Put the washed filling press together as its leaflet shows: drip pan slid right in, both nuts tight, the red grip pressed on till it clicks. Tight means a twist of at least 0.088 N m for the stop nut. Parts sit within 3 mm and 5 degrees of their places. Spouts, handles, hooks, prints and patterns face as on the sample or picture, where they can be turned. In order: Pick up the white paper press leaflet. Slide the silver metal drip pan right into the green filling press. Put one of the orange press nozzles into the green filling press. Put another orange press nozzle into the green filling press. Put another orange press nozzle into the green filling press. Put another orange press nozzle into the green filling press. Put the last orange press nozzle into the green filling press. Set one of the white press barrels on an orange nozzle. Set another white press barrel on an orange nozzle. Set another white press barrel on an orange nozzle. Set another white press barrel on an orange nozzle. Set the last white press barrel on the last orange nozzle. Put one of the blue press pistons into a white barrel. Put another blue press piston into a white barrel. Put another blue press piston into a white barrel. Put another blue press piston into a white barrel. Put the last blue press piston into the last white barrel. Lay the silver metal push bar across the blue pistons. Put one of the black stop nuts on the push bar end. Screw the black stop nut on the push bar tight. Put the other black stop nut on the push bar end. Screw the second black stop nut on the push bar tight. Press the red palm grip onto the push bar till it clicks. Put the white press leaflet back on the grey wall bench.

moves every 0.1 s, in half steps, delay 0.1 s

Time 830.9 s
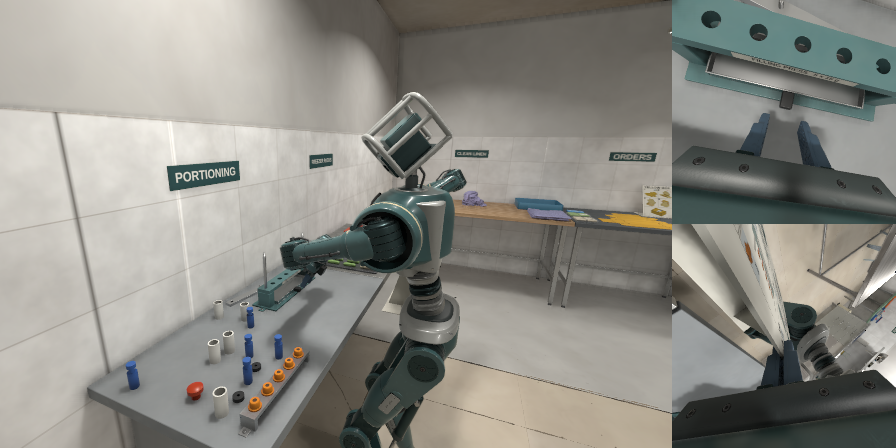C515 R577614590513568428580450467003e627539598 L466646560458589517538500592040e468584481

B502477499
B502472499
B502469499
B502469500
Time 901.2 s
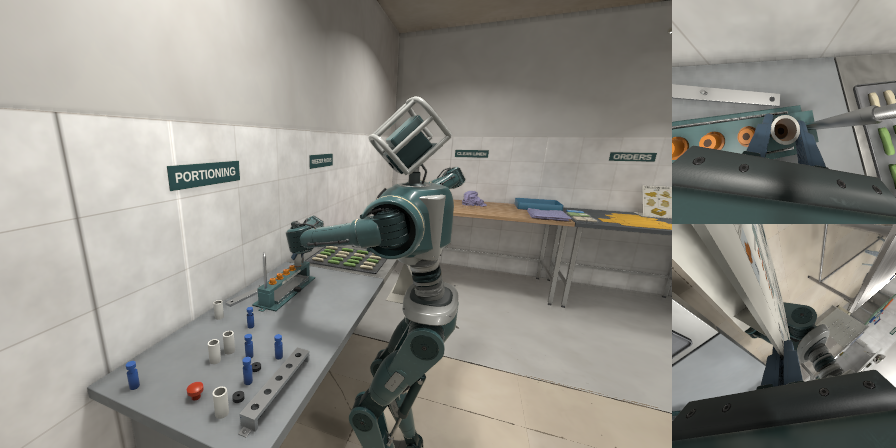C515 R585614613512568428580450467003e635539621 L453628594458582539568500573031e469577498

hold
hold
L500500500500500500510
L500500500500500500506
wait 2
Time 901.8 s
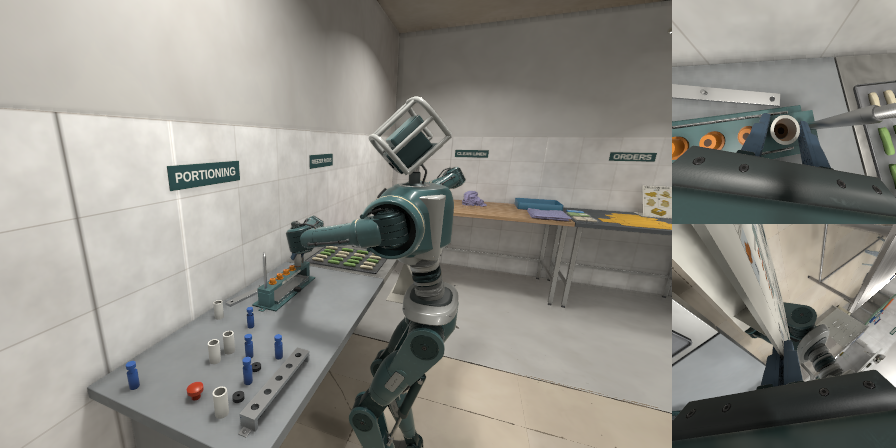C515 R585614613512568428580450467003e635539621 L453628594458582539568500573041e470577498

hold
L502490498
L506478494
L508462490
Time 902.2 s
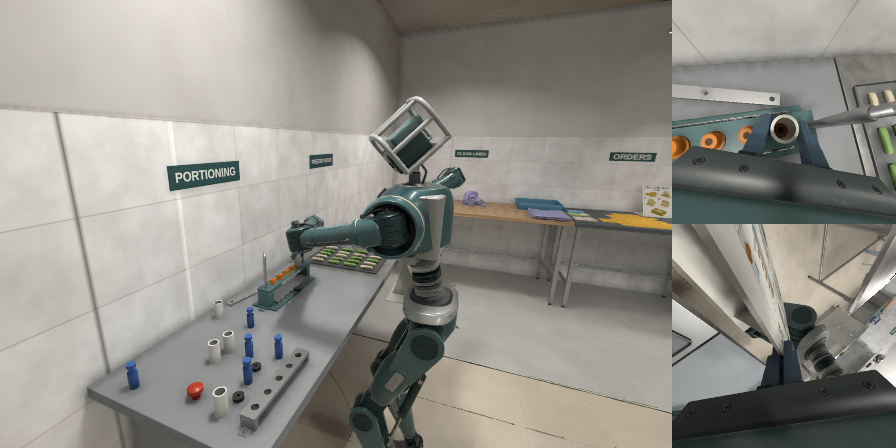C515 R585614613512568428580450467003e635539621 L453626593458582539568500573037e469576497

L508448490
L494446488500496500500
L474454485500490500515
L443466476500482500500
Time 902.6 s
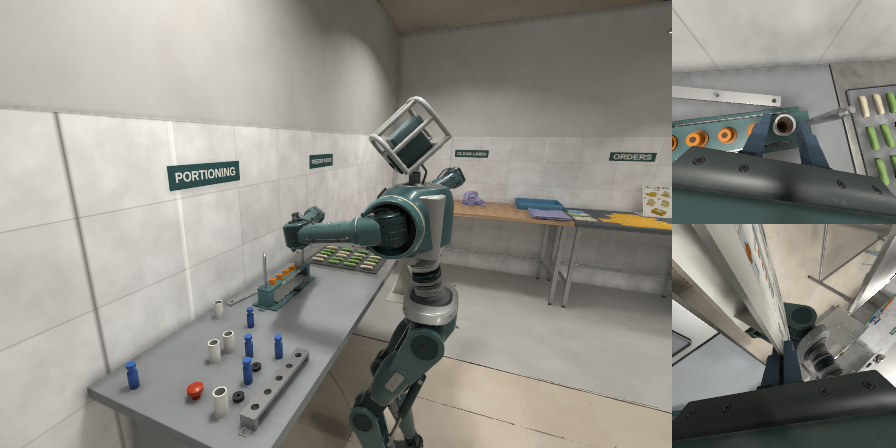C515 R585614613512568428580450467003e635539621 L452616591457582538565500576042e467571495

L417476466500478500500
L403486455500476500500
L401494447498476500500
L406498441500476500500
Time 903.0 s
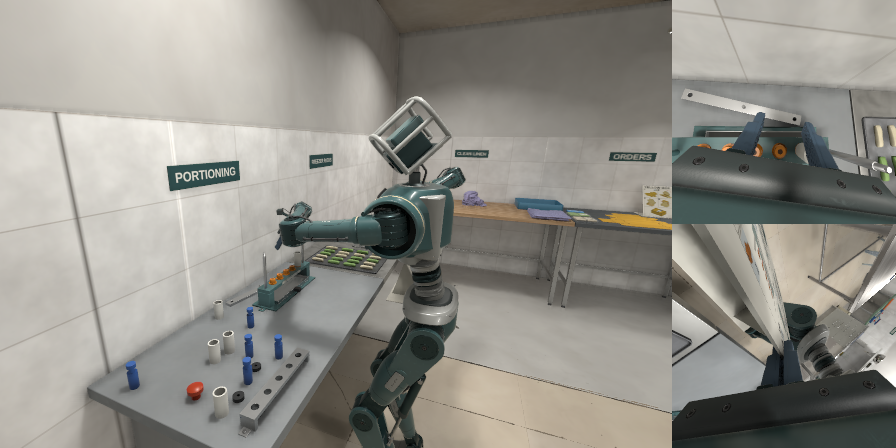C515 R585614613512568428580450467003e635539621 L433612582451582529551500586052e464568491

L408502436500476502500
L414508428500476502500
L420512422500474500500
L426514416500474500500
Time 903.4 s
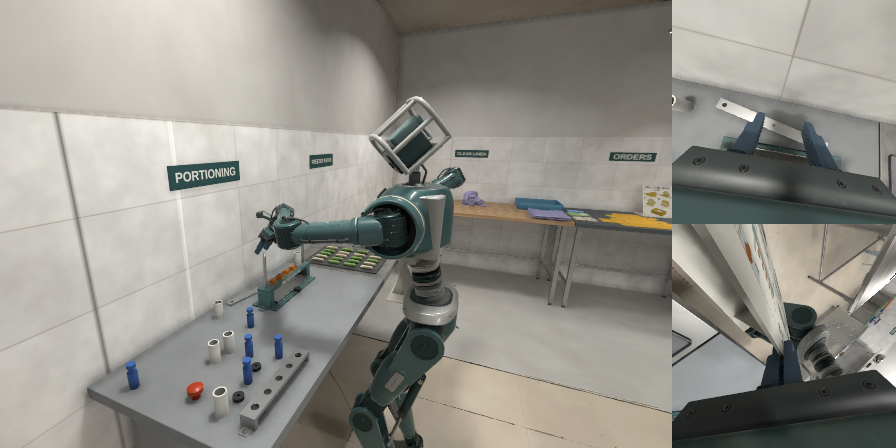C515 R585614613512568428580450467003e635539621 L416613569447582521537500593052e462568485

L432518412500476500500
L440520408500476500500
L447522405500476500500e491502450
L455526403500476502500
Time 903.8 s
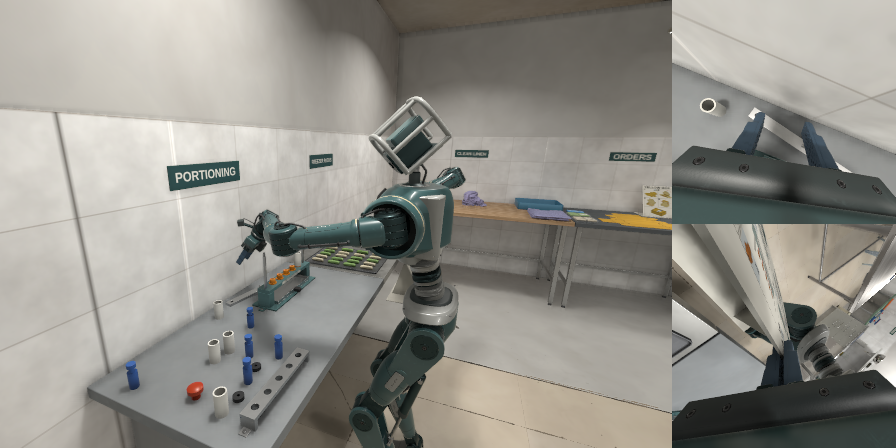C515 R585614613512568428580450467003e635539621 L400618547444582510517500599052e460570472

L461528399500474502500
L469534397500474500500
L475538399500476500500
L482546411500478500500
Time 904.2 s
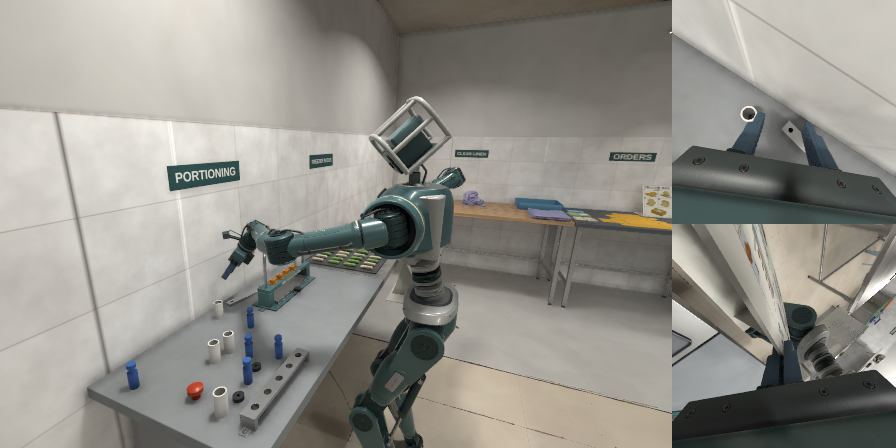C515 R585614613512568428580450467003e635539621 L393625525442582499498500600052e460573459

L488550428498480500500
L493544456498486500500
L494534482500494500500
L496520494
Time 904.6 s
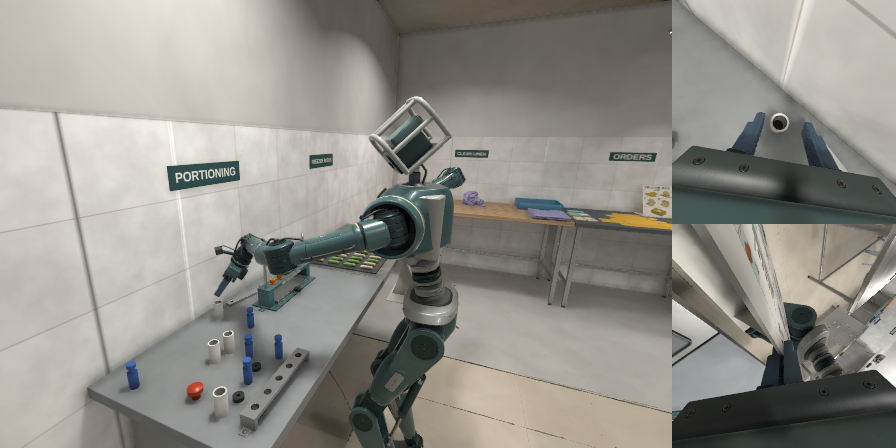C515 R585614613512568428580450467003e635539621 L391633514443582493488500599052e461576455

hold
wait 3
L500500502
hold
hold
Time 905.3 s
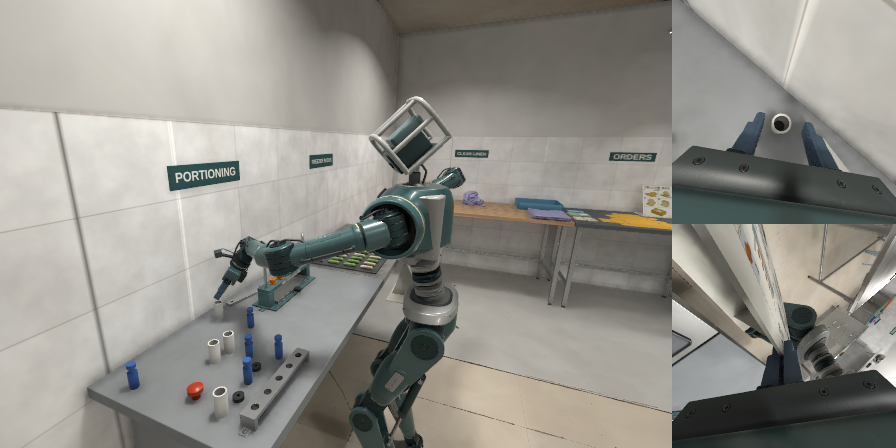C515 R585614613512568428580450467003e635539621 L391635514443582493488500599052e461578455

hold
L496508500
L492520498500498500500
L490534498
L490540500
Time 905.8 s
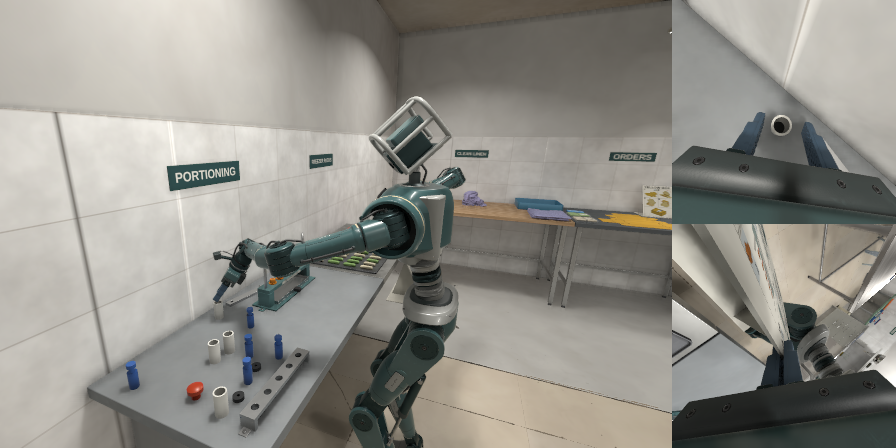C515 R585614613512568428580450467003e635539621 L389639514443582492487500599052e462579457

L492542500
L496540498
L498534500
L496526500
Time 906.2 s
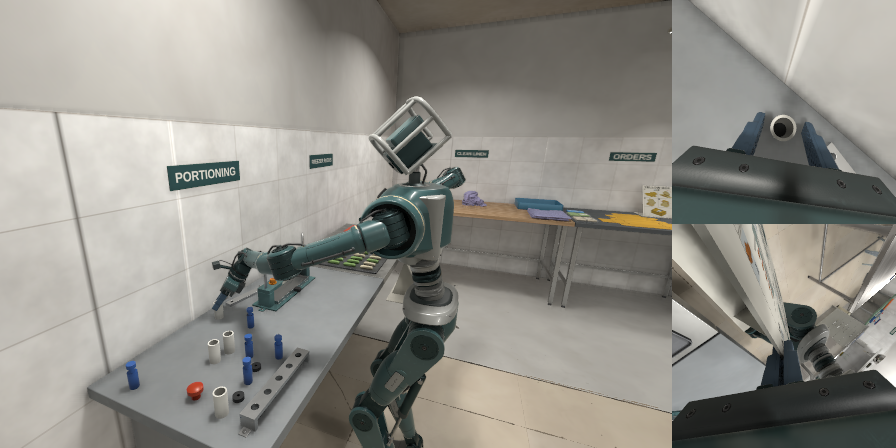C515 R585614613512568428580450467003e635539621 L388647514443582492487500599052e463582459

hold
L500506500
L500500500
L500500500500500500475
hold
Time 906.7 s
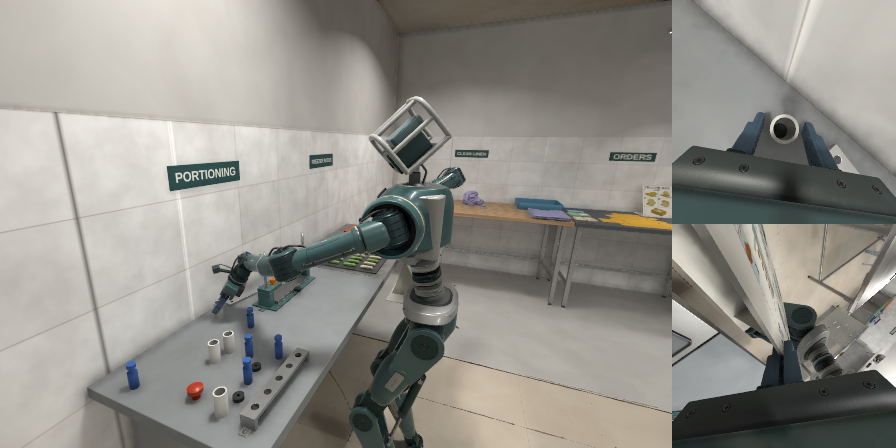C515 R585614613512568428580450467003e635539621 L388649514443582492487500599052e463584460

hold
hold
hold
hold
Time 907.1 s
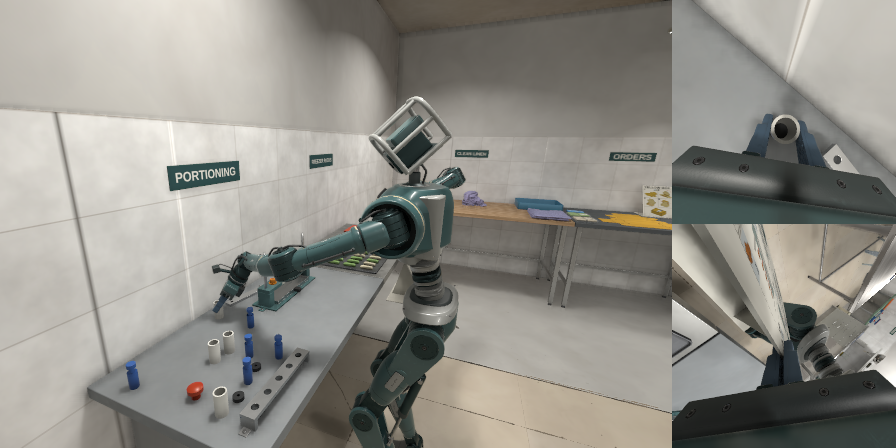C515 R585614613512568428580450467003e635539621 L388649514443582492487500599032e463584461

L500492500
L500482500500500500495
L500468504500504500500
L500456514500510498500e492474492
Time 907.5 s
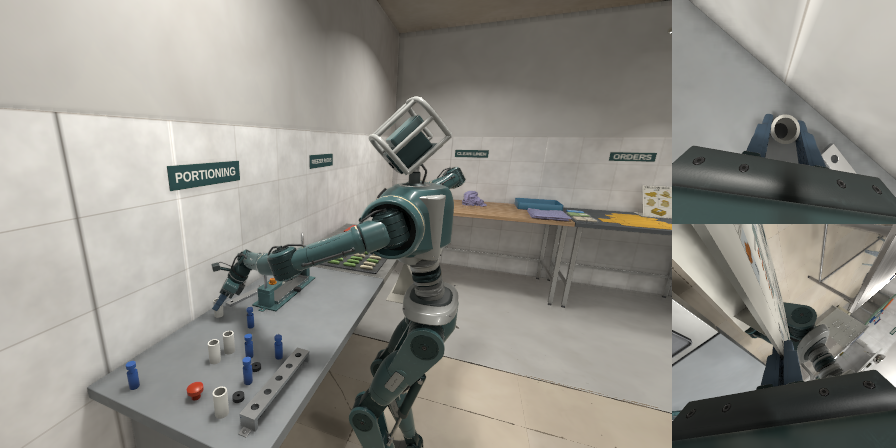C515 R585614613512568428580450467003e635539621 L388646514443582493488500599031e463582459

L499446536500518498500e490470506
L502444566500526500500e491472522
L510446590500534500500
L515450598500536500500
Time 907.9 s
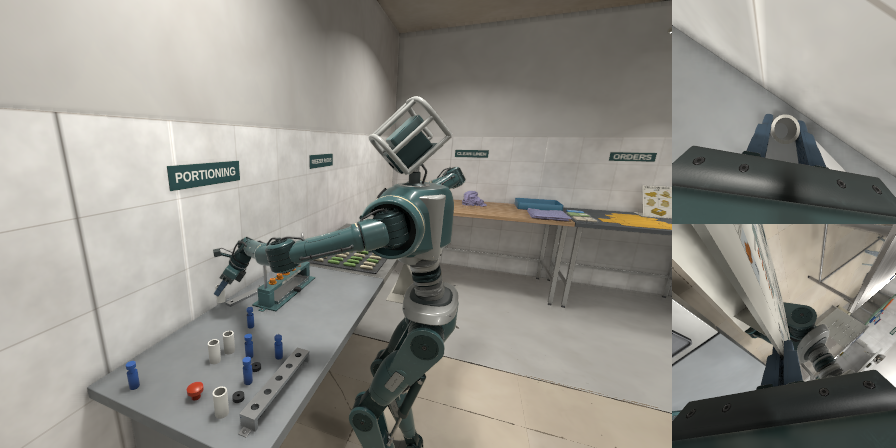C515 R585614613512568428580450467003e635539621 L388635524443582502503500600031e461578461

L525454597500536500500
L535456597500536500500
L545460595502536500500
L552464593502536500500
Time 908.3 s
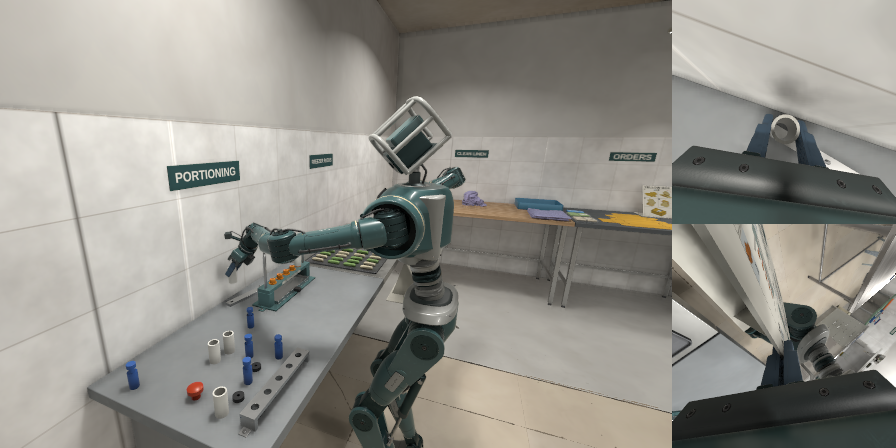C515 R585614613512568428580450467003e635539621 L395625546445582517530500595031e460574470

L562470588500536500500
L570472582500536500500
L578474576500534500500
L584478570500534500500e502488518
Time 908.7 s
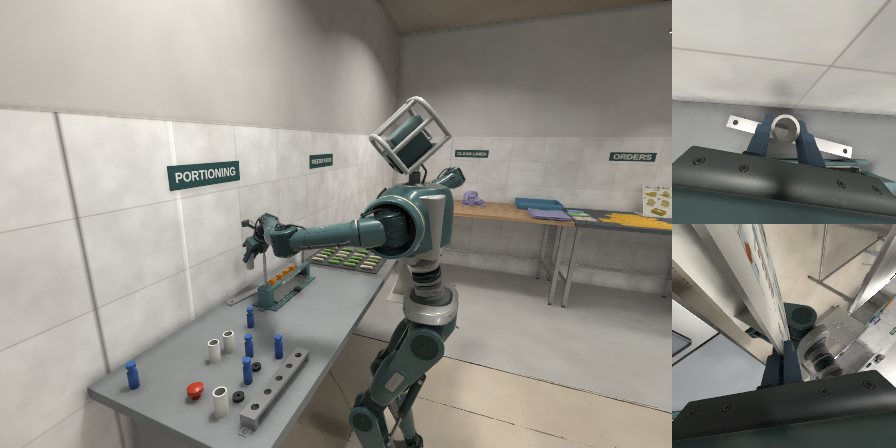C515 R585614613512568428580450467003e635539621 L411618566453582533557500582031e461571477

L590484562500536498500
L597488555500536498500
L601492547502536500500
L603502539500536500500
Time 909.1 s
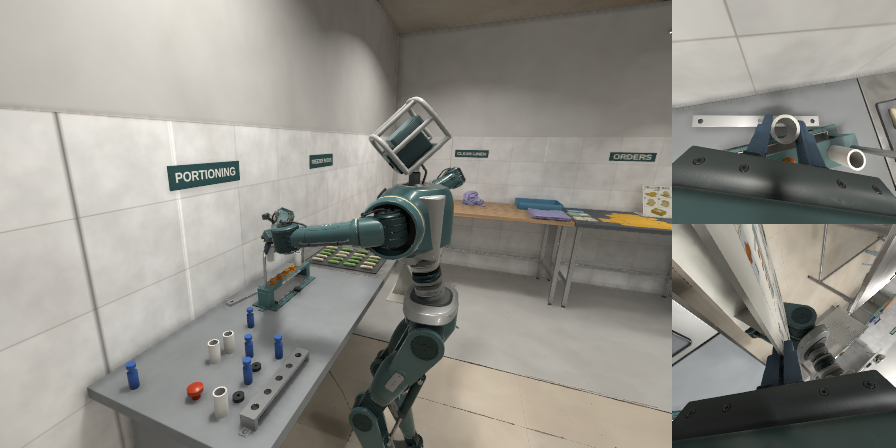C515 R585614613512568428580450467003e635539621 L432615578463582544577500564031e461570479

L591514528500532500500
L574526518500526498500
L548532509500518498500
L522530503500510500500
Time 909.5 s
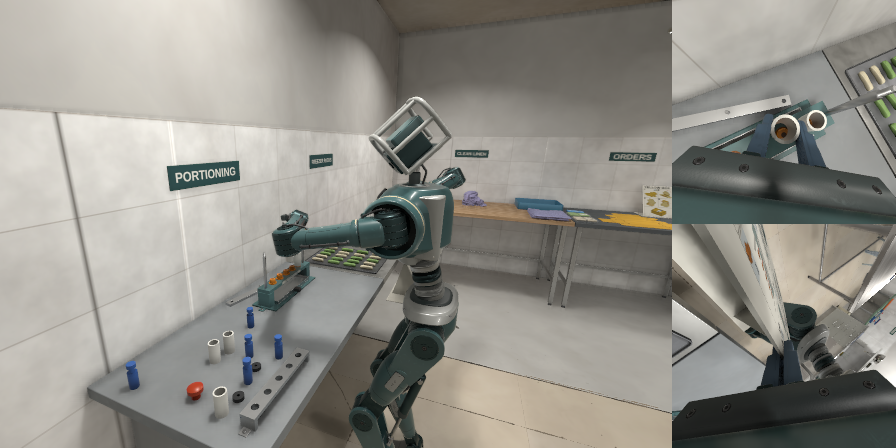C515 R585614613512568428580450467003e635539621 L447620583473582550588500548031e462574480

L506520500500504500500
hold
L498502500
hold
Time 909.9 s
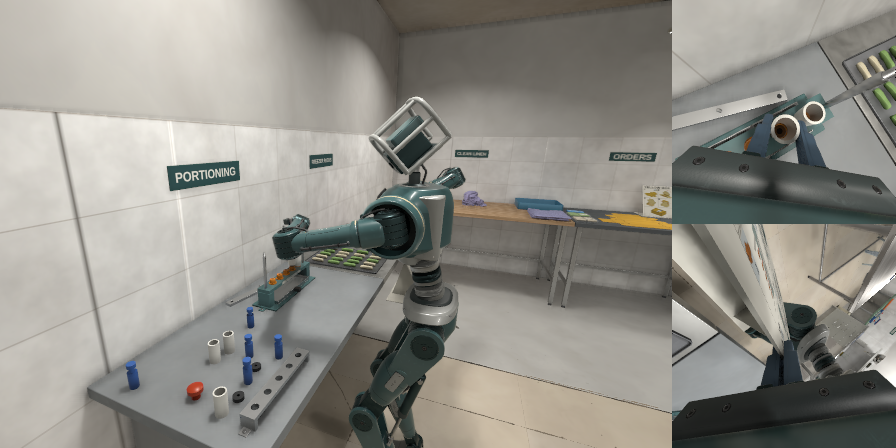C515 R585614613512568428580450467003e635539621 L448623583474582551589500546031e462575480

hold
L500500500
L500504500
L500508498
L500510498
L500510498
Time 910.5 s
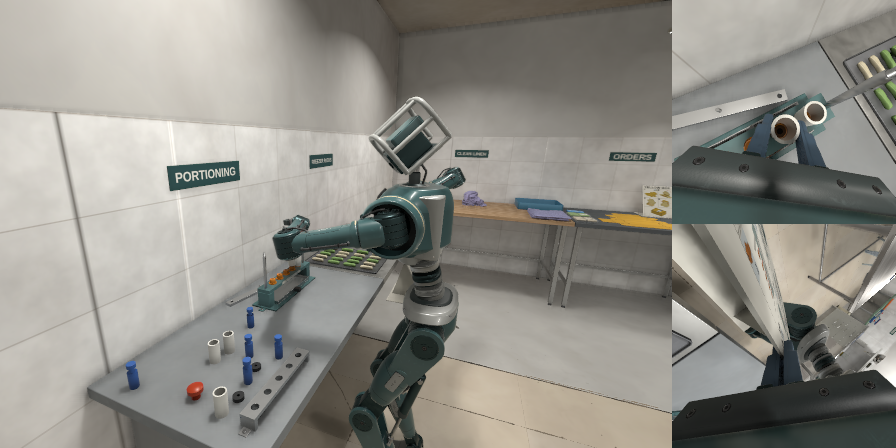C515 R585614613512568428580450467003e635539621 L448624583473582551589500546031e462575480

L500510500
L500512500
L500512500
L500510498
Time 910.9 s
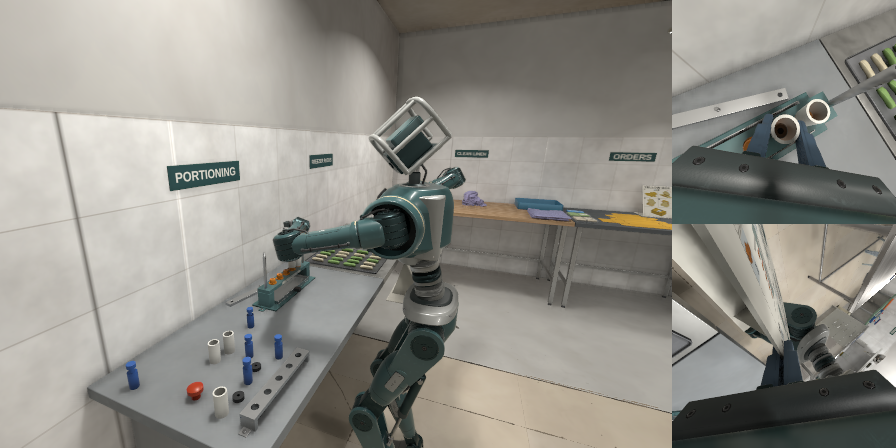C515 R585614613512568428580450467003e635539621 L448626583473582551589500546031e463577480

L500510500
L500510500
L500510500
L500510500
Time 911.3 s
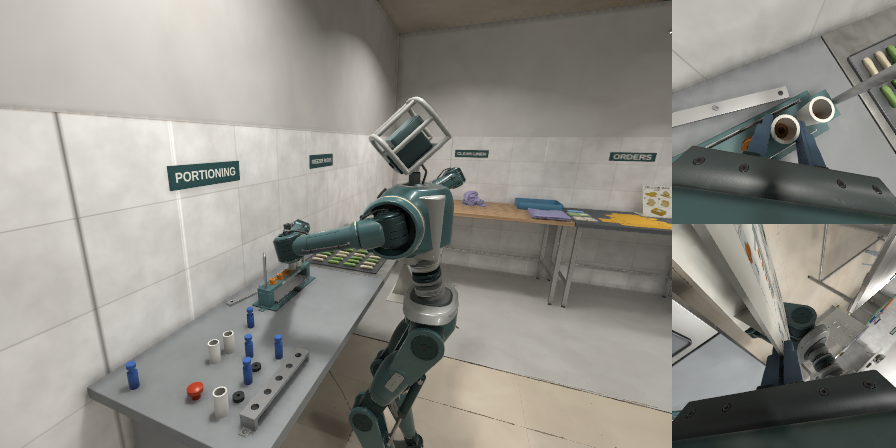C515 R585614613512568428580450467003e635539621 L448628583473582551589500546031e463578480

L500512498
L500500500500500500500
hold
hold
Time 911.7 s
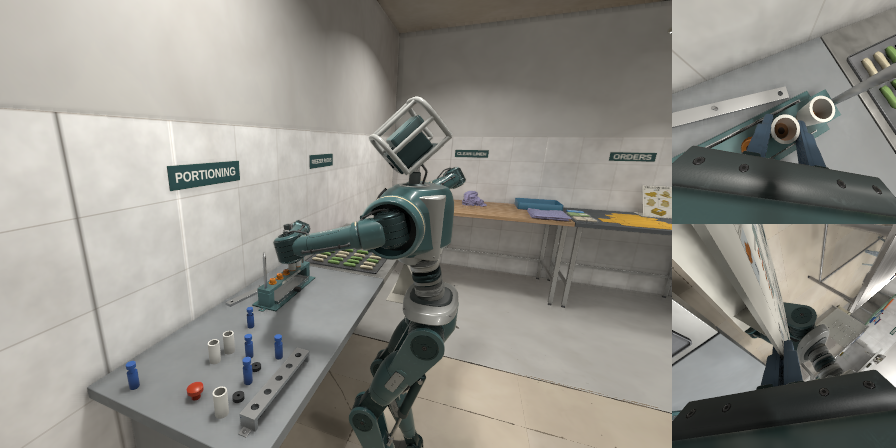C515 R585614613512568428580450467003e635539621 L448628583473581551589500546031e463578479

hold
hold
hold
L500500500498500500510
L500500498498500500506
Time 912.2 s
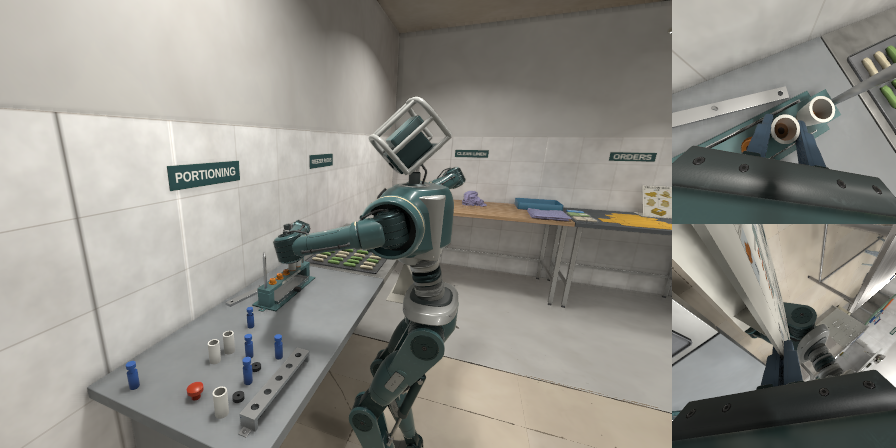C515 R585614613512568428580450467003e635539621 L448628583473582551589500546031e463578480

hold
L500492498
L502480496
L504464490
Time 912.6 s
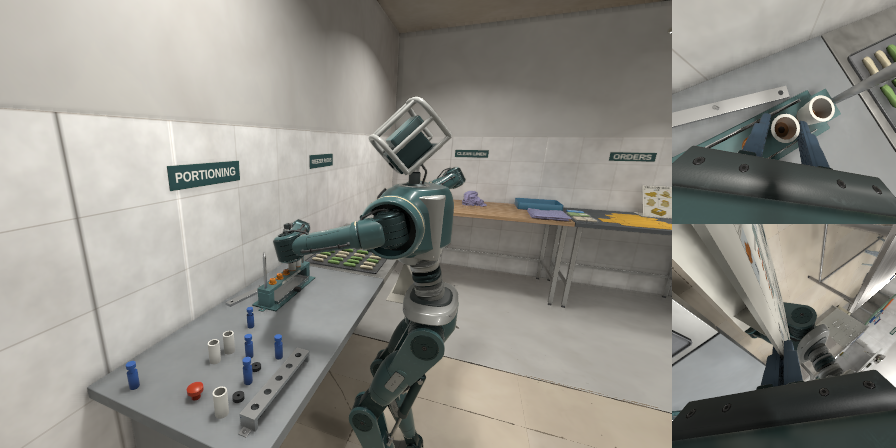C515 R585614613512568428580450467003e635539621 L448627582473582551589500546037e463578480

L506452486
L515456480500494500500
L525468475500486500500
L525480457500478500500
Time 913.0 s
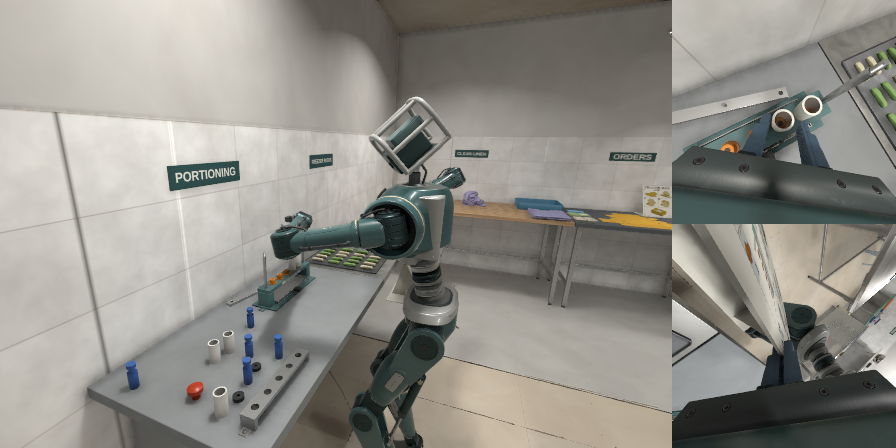C515 R585614613512568428580450467003e635539621 L451618579472582550587501549037e461573477

L518482434500470500515
L500486418500464500500
L482492412500462500500
L470498409500462498500
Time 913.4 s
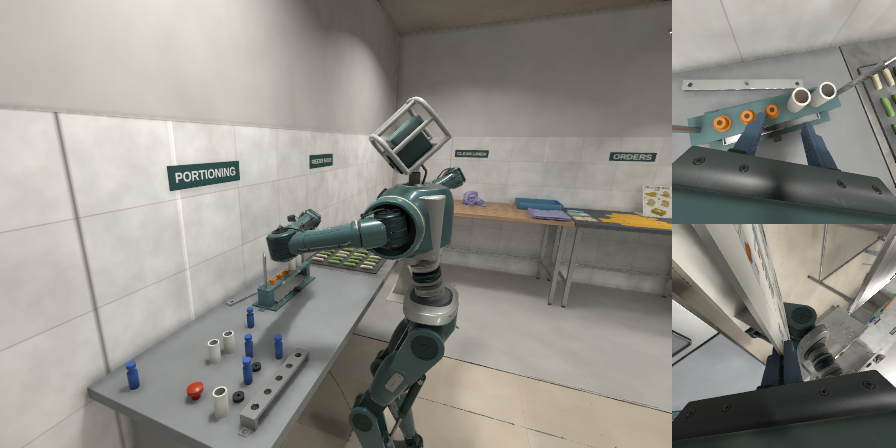C515 R585614613512568428580450467003e635539621 L452615562459582541571500570052e460572465

L464502411500464498500
L460504413498464500500
L458506413498462500500
L458508413498462500500
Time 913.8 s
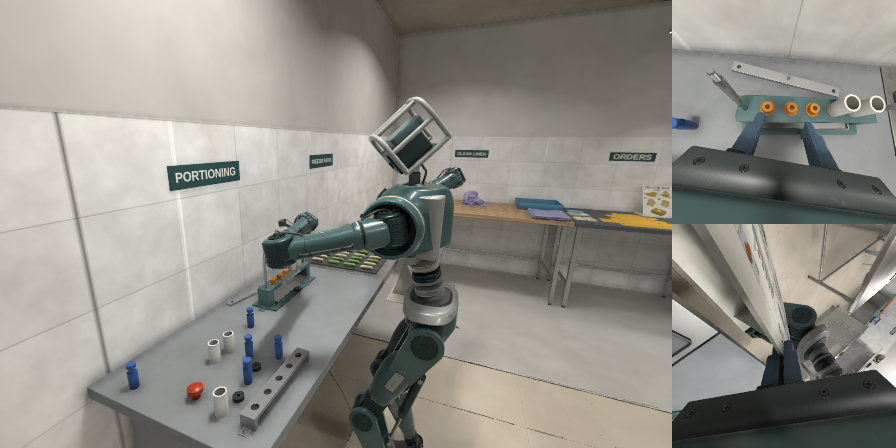C515 R585614613512568428580450467003e635539621 L444615542450582528549500587052e460572453

L458510413500462500500
L458510415500462500500
L458510415498462500500
L458512413498464500500
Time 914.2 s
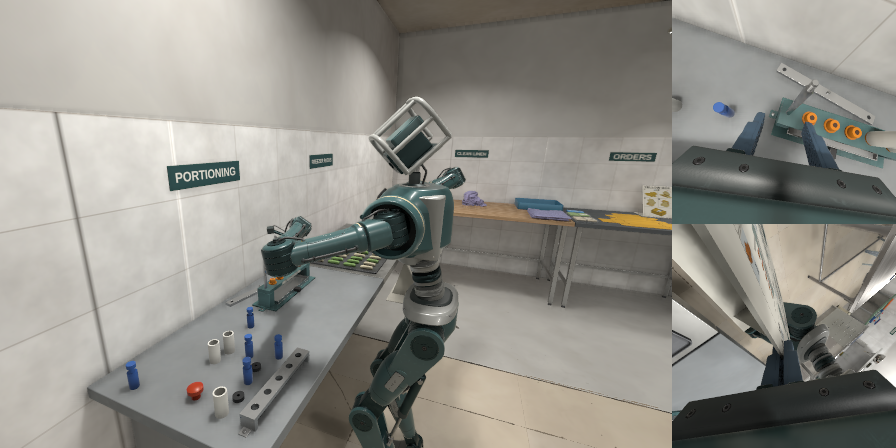C515 R585614613512568428580450467003e635539621 L435617524444582513523500597052e463573442

L460512413500464500500
L462514413500462502500
L464514413500462502500
L464516413498462500500
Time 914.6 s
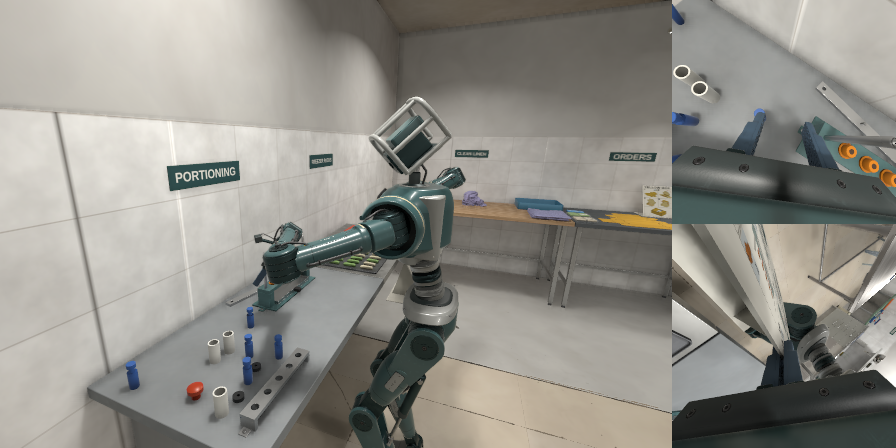C515 R585614613512568428580450467003e635539621 L427620505443582497495500600052e467573432

L466516413498462500500
L470520413500464500500
L470520411500464500500e517494466
L472522411500462500500e517494468
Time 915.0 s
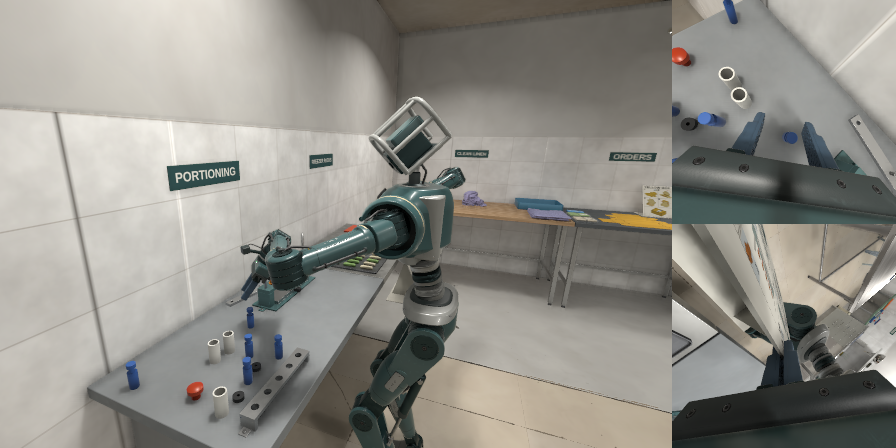C515 R585614613512568428580450467003e635539620 L420624486446582481467500595052e470573424

L476526411500462500500e517498472
L484530420498466500500
L494534432498468500500
L497532454500478500500
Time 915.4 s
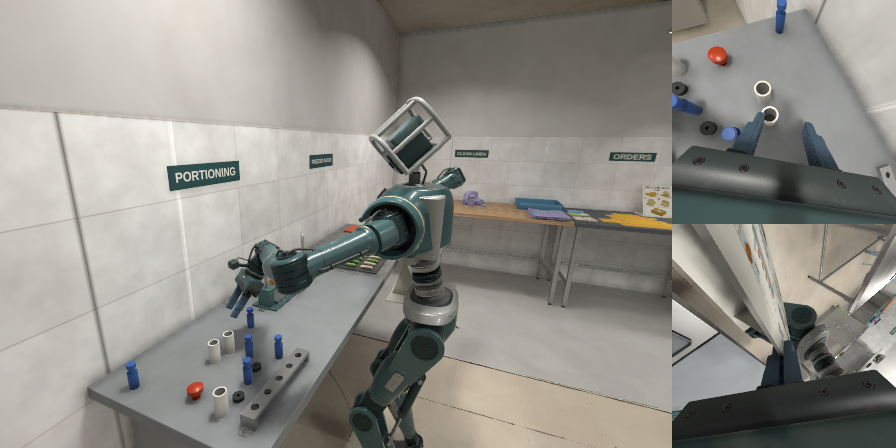C515 R585614613512568428580450467003e635539620 L416631468453582467444501583052e473573419

L499528476500490500500
L498518492
hold
L500502502500500500500
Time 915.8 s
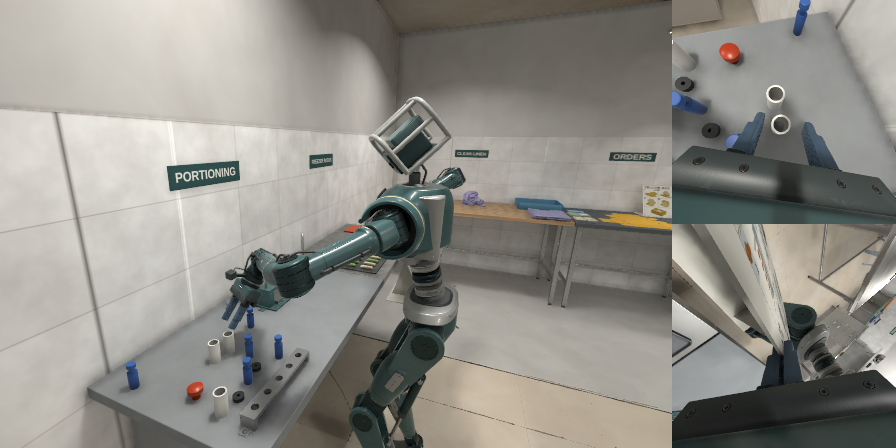C515 R585614613512568428580450467003e635539620 L416635465455582465440501580052e474574419

hold
hold
L500506498
L496518496
L494530494
